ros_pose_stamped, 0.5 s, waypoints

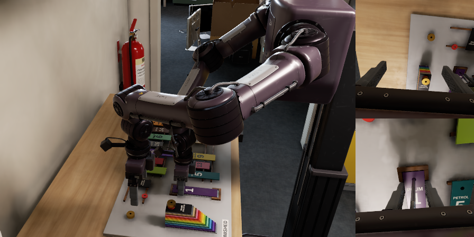R 363 59 769, 0 0 -100, 1 -100 0, 39. L 466 267 935, 0 0 -100, 2 -100 0, 110. Base. Camera 262 1047 1632, 11 -86 -50, -99 -14 3
right_pose: {position: {x: 0.3634, y: 0.0587, z: 0.7694}, orientation: {x: 1.000, y: 0.007, z: -0.001, w: 0.000}}
right_gripper: {position: 0.0389}
left_pose: {position: {x: 0.4661, y: 0.2667, z: 0.9345}, orientation: {x: 1.000, y: 0.011, z: 0.001, w: 0.001}}
left_gripper: {position: 0.1100}
base: {forward: 0.0000, left: 0.0000, turn_left: 0.000}

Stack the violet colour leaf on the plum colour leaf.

right_pose: {position: {x: 0.3636, y: 0.0581, z: 0.7816}, orientation: {x: 1.000, y: 0.006, z: -0.001, w: -0.001}}
right_gripper: {position: 0.0489}
left_pose: {position: {x: 0.4664, y: 0.2670, z: 0.9342}, orientation: {x: 1.000, y: 0.011, z: 0.001, w: 0.001}}
base: {forward: 0.0000, left: -0.0001, turn_left: 0.000}
